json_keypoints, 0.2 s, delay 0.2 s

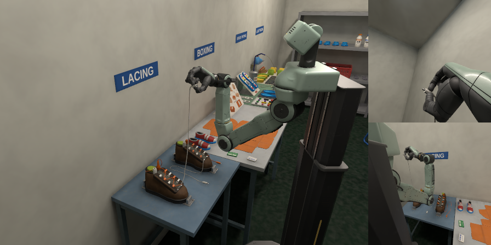R 496 -41 653, 47 81 -35, 54 5 84, 0, tips 22 44 128, 25 67 131, 8 54 76, -14 51 67. Base. Camera 508 1066 1002, 2 -90 -43, -100 -2 -1
{"arm": {"points": [439.8, -138.1, 695.5, 490.3, -41.1, 645.0, 501.1, -40.0, 661.8], "thumb": [22.3, 43.8, 128.5], "index": [24.9, 67.1, 131.0], "middle": [8.2, 54.1, 76.0], "ring": [-14.0, 51.5, 67.3]}, "base": [0.0, 0.0, 0.000]}

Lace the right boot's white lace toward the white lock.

{"arm": {"points": [449.1, -235.5, 677.8, 511.3, -140.8, 637.1, 523.2, -144.0, 652.8], "thumb": [24.2, 56.7, 122.9], "index": [27.7, 52.2, 121.5], "middle": [8.1, 53.9, 76.2], "ring": [-14.0, 51.5, 67.9]}, "base": [0.2, 0.0, 0.000]}
